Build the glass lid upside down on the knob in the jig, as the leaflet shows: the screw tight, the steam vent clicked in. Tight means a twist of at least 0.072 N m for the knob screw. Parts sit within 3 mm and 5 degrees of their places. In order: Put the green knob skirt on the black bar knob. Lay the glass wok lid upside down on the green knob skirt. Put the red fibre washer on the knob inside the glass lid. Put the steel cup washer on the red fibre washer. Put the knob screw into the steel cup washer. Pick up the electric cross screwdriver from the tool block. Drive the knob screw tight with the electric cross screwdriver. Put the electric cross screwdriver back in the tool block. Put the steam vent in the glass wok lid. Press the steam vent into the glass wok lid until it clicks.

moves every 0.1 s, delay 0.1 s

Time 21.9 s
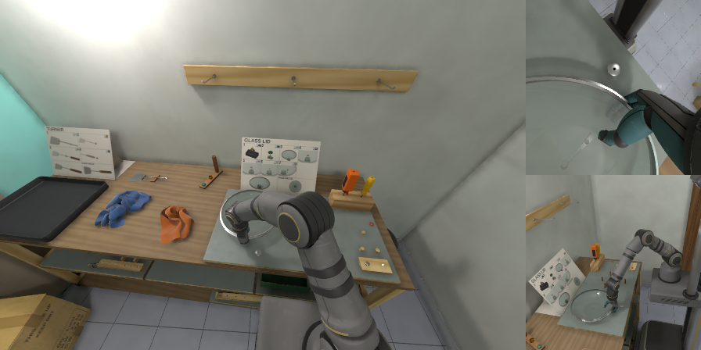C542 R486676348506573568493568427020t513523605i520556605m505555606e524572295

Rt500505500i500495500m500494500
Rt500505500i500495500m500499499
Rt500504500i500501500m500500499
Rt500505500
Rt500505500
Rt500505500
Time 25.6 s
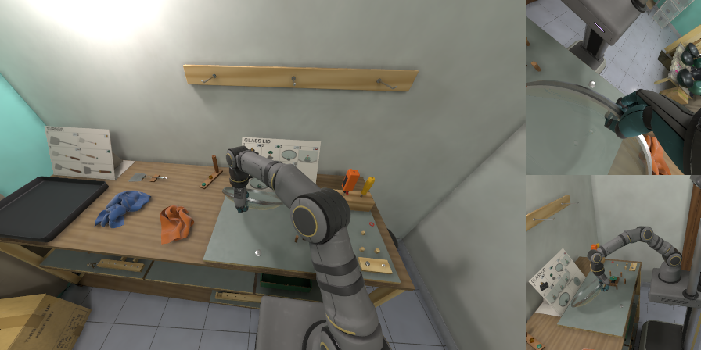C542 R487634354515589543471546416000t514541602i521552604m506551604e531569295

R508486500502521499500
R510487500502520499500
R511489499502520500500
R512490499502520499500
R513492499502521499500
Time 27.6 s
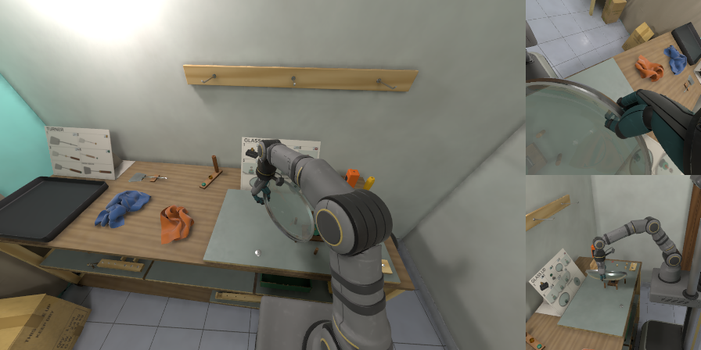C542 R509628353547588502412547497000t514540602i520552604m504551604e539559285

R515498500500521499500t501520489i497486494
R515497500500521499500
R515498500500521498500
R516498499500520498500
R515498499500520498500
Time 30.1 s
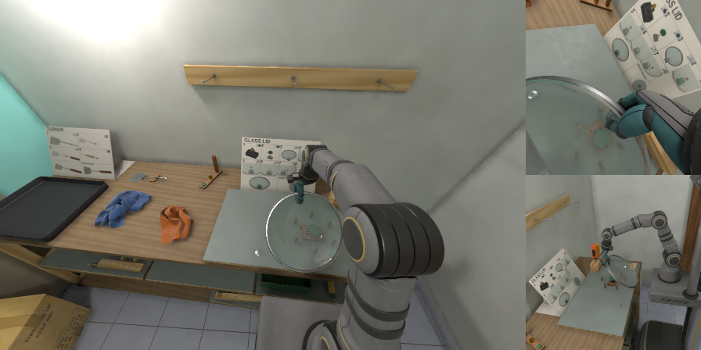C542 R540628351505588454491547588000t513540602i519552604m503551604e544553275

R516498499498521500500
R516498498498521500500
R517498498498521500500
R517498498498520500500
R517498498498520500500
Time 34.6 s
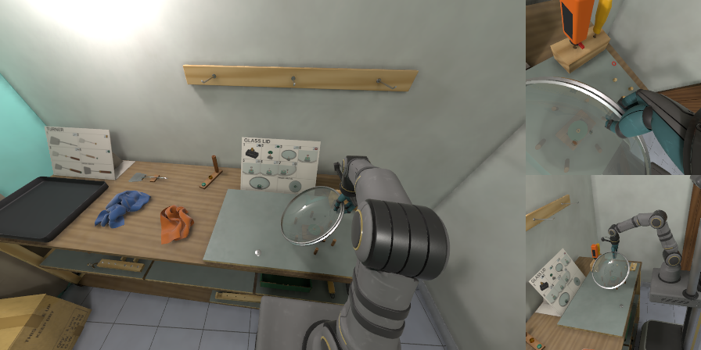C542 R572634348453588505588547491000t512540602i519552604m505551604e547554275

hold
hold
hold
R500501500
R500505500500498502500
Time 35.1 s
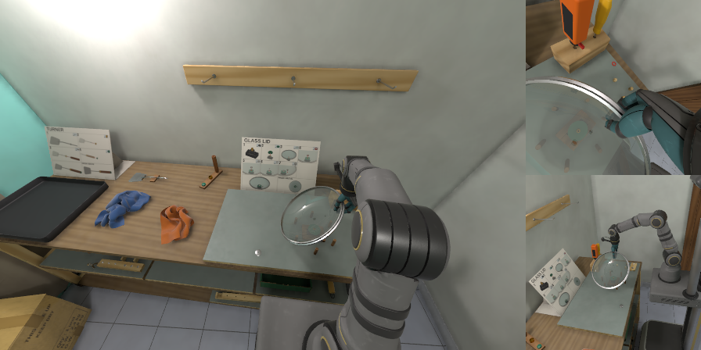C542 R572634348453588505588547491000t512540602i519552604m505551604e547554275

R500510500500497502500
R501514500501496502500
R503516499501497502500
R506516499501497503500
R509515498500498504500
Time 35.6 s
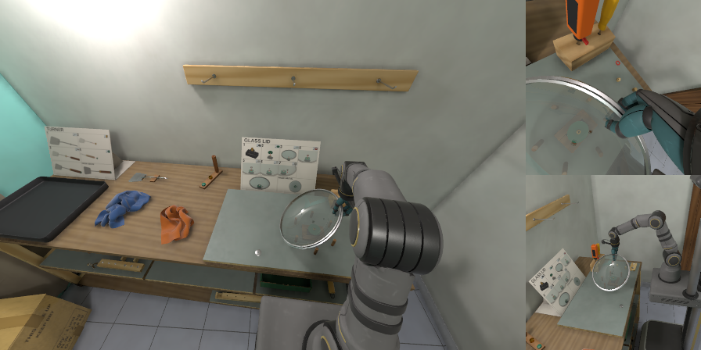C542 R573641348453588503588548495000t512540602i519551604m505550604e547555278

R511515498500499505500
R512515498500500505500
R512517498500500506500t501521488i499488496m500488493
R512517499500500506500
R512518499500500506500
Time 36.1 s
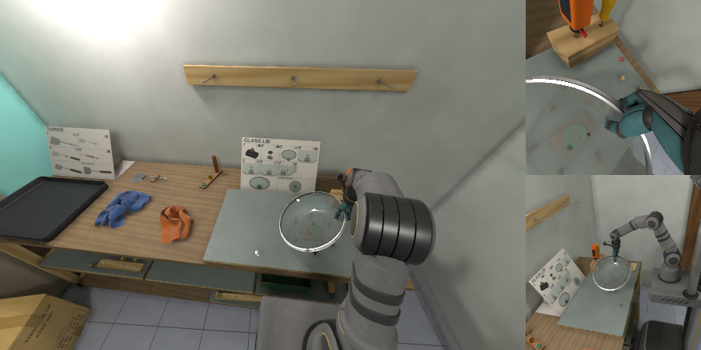C542 R577648347446584503584554496000t512539603i519550604m507549604e550557282

R511517499501500506500m497489495
R510517499501500507500
R510518499501500507500
R509518499500500507500m499487493
R508518499500500506500
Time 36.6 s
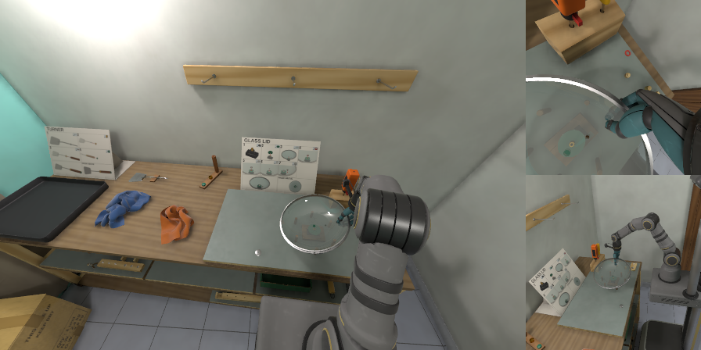C542 R581655347438578503578562496000t512540602i519550604m504550604e554561287

R507516499500500506500
R506513499501500505500
R504510499501500504500
hold
hold
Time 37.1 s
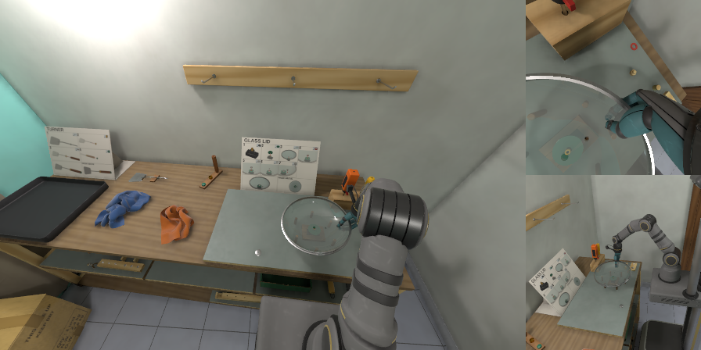C542 R583661347433574504574567497000t511540602i519550604m503550604e558564290

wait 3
R501499500499500499500
Rm501486492
hold
hold
R502499499
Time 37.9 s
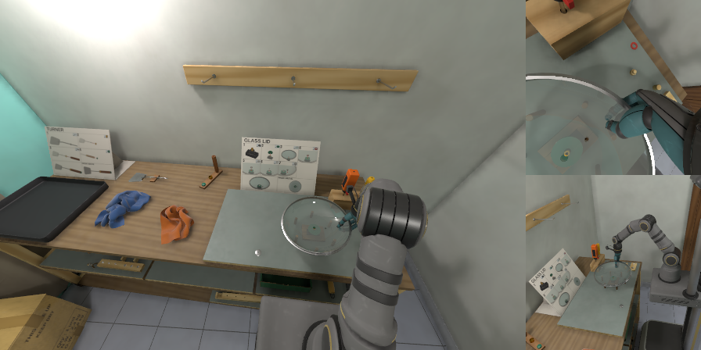C542 R583661347433574503574567496000t511540602i519550604m501549604e558564290

R503499499
R504501499m503485491
R504503499
R503505500i499487495m501486492
R502506500m497490494
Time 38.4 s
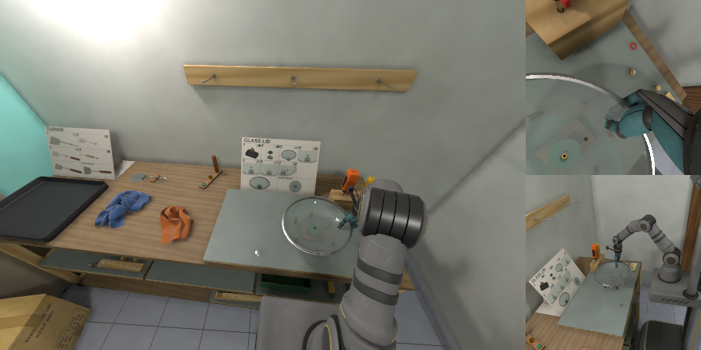C542 R584662347433574503574567496000t512540602i519550604m507550604e559564291

R502507500
R502507500m500487492
R502506500
R502506500
R502506499
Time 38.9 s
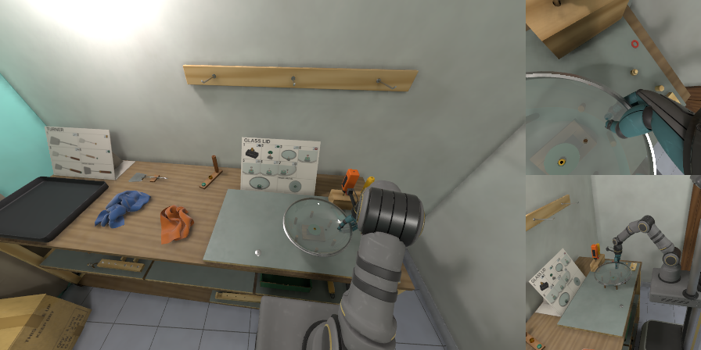C542 R584665347433574503574567496000t512540602i520550605m504550604e559566292

R502506500
R501504501500498499500
R501501503500496499500
hold
R501500502
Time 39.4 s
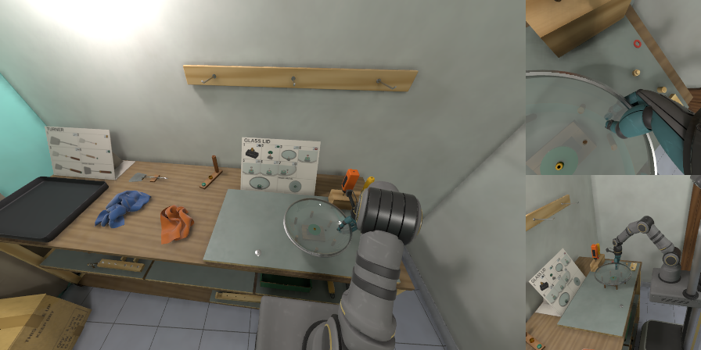C542 R585667347434575501575566498000t512540602i520550605m504550604e560567294

hold
Rt502520489
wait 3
R500497500
R498495500
R498495499
hold
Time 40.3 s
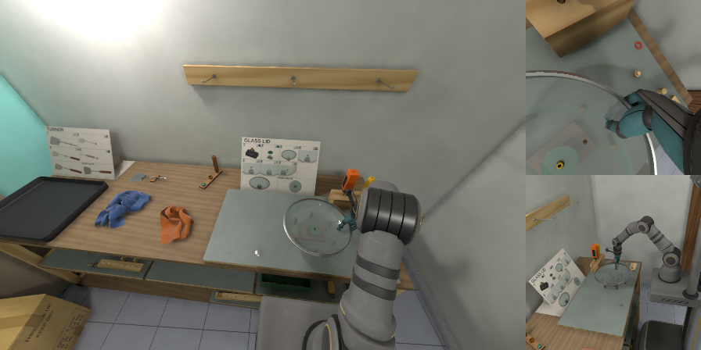C542 R584666347434575501575566498000t512540602i520550605m504550604e559566293

hold
Rt503520489i497486494
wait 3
R500500500
R500502500
R500503500
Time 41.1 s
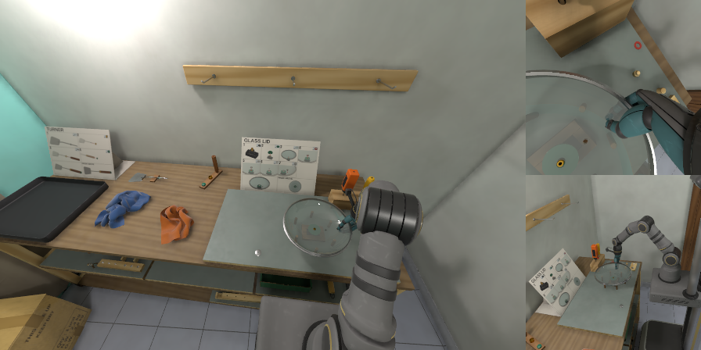C542 R584666347434575501575566499000t512540602i518551605m504550604e559566293

R500503500
R500502500
hold
hold
R500500500500500500500
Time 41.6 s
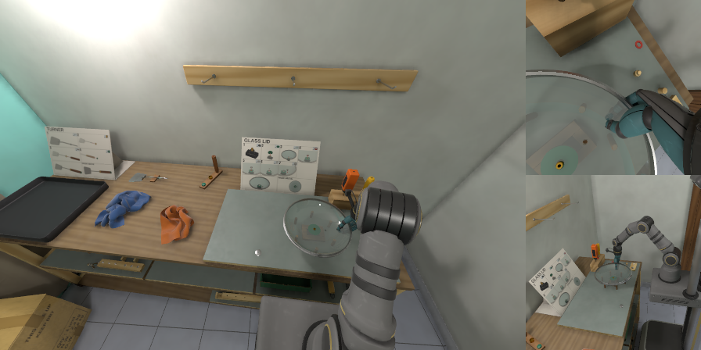C542 R584667347433575501575567499000t512540602i518550605m504550604e560567293

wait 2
R500501500t501510495i500493497m500493496
Rt500499500i500499500m500499500
Ri500501500m500501500
Rt500499500i499502500m500502500
Rt500499500i500502500m500502500
Rt500498500i500503500m500503500
Rt500486501i501507500m500507500
Rt501482501m501505500
Rt501485501
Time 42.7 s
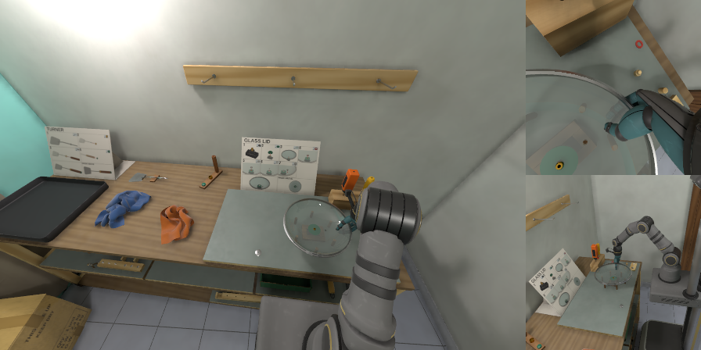C542 R584667347434575501575566499013t512531603i519557605m504556604e560567294

Rt501494501i501500501m501500501
R503498500i501498501
R508495499500501500500
R515490498500502501500
R521486497
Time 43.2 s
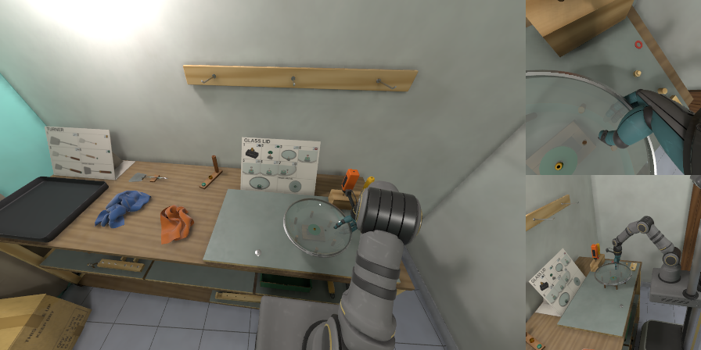C542 R585666347434575501575566498024t513521604i520558606m505558605e560567293

R524483496500502501500
R525481497500503501500
R521477497500503501500
R516474498500503501500
R511472499500503501500
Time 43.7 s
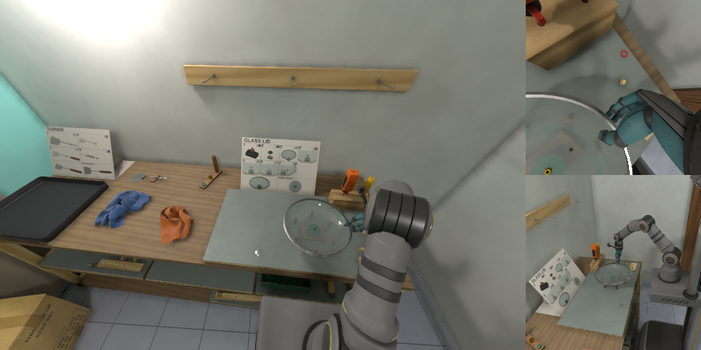C542 R595659346433574504574568495023t513521604i520557606m505557605e563565291

R505474499
R502479500
hold
hold
hold
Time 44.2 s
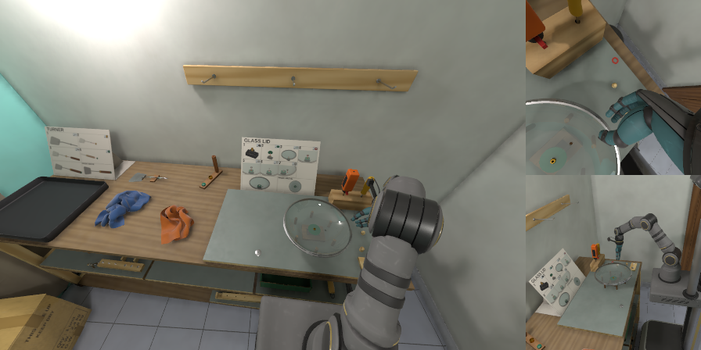C542 R596650346432573506573568494023t513521604i520557606m505557605e563563289

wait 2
Rt500496501i500505501m500497498
Rt500487502i498515502m499486488
Rt500476501i496524500m499482475
Rt500474498i496524497m500484466
Rt500480497i495517496m501493471
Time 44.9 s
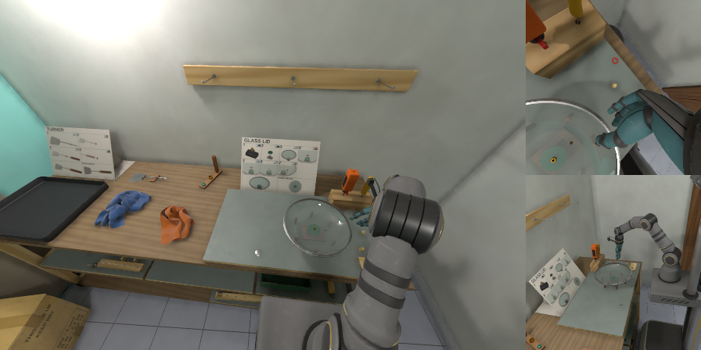C542 R596650346432573506573568494041t512504606i517576607m504541587e563563289

Rm501498482
hold
hold
hold
R514500505t500507501i499494501
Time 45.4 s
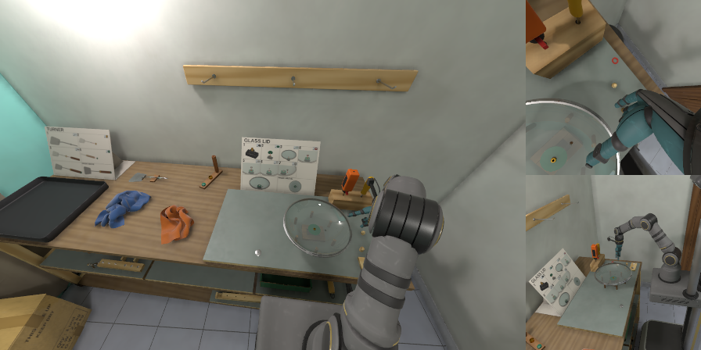C542 R596650346432573506573568494060t512490603i513589604m505537563e563563289

R528500510501498498500t500510499i499486494
R543500515502494493500t500514493i499483488
R550500518503489488500t500513487i500487487
R550499518503487483500t500510488i501490492
R546499517504488480500t500511493i501491498
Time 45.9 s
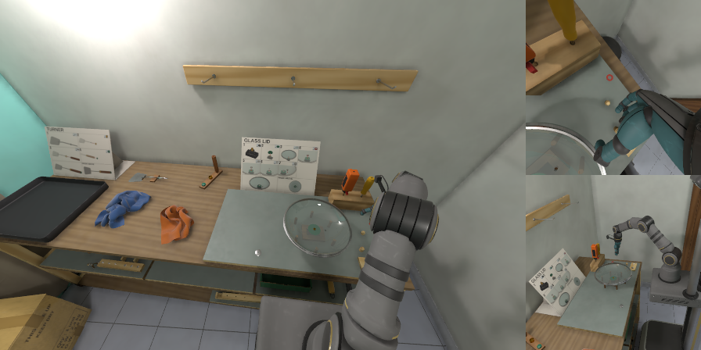C542 R613650351440580501580560503031t513508594i513567592m505537563e568570294

R541499515505489478500t501509497i501496500
R536500513506490478500t500503499i500497500
R532503512506490477500t501503499
R528507511507491477500
R522514510507491477500t500501500
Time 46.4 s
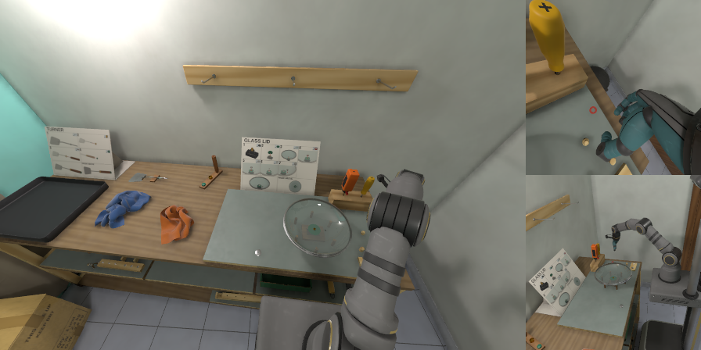C542 R629651357467595501593532519020t514516590i514562591m505537563e568573296

R516520508508491478500t500502500i501495499m500500499
R508527506508492479500t500500501i500499500m500500499
R503533505508493481500t500501500m500499500
R499541505506495487500m500500501
R498546505i500501500
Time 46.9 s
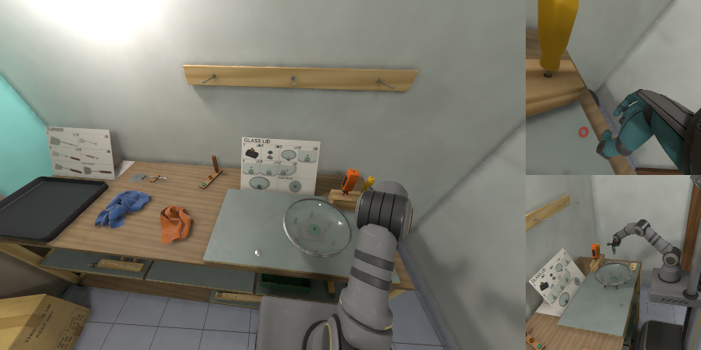C542 R634663360494599509595503532018t514518591i514560591m505536562e563575300

R498543504i500501500
R498534503
R499520502
hold
hold
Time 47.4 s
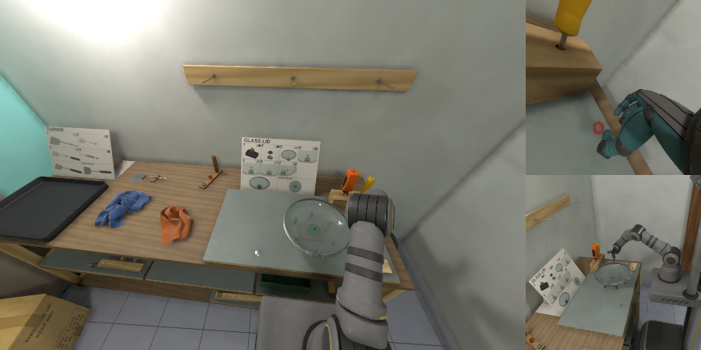C542 R633676361496599510595500532018t513518590i514561591m505537563e563582305

hold
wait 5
R499507501
R498513503499499499500
R498516503
R499515502
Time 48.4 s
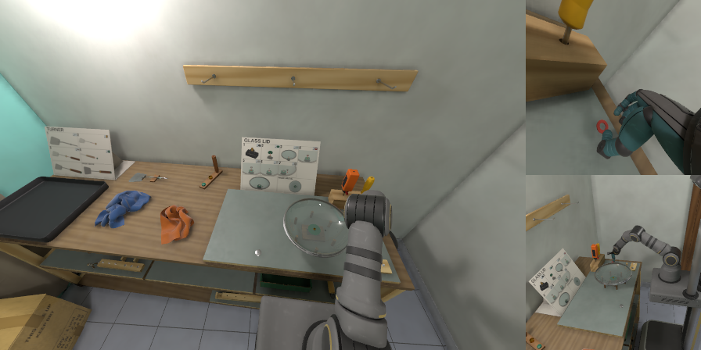C542 R633679362497599510594500533018t513518590i514561591m505537563e563585306

R500511501
R500507501
R500504501
R500503500
hold
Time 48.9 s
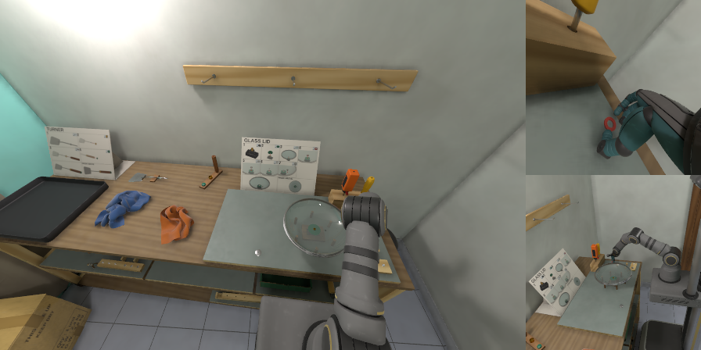C542 R632683362497600509594500533018t513518590i514561591m505537563e563587308

hold
Rt501505500i501495500
hold
hold
Ri500495500
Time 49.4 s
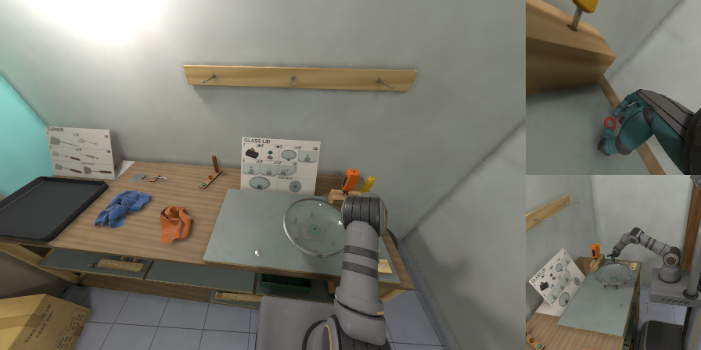C542 R633683362497599510594500533012t514522590i515557591m505537563e563587308

hold
Rt500502500i500496500
Rt500502500i500496500
Rt500503500i500496500
Rt500500499i500499500m500500499
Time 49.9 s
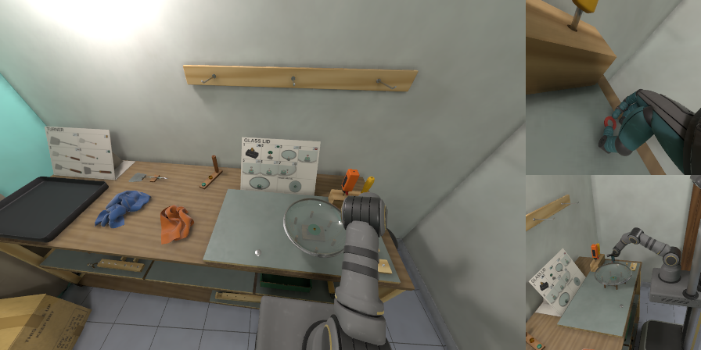C542 R633683362497599510594500533009t514523590i515553592m505537562e563587308

Rt500503499i500497499m500500498
Rm500500497
Rt501504499i501496499m500500497
Rm500500497
Rm500500497
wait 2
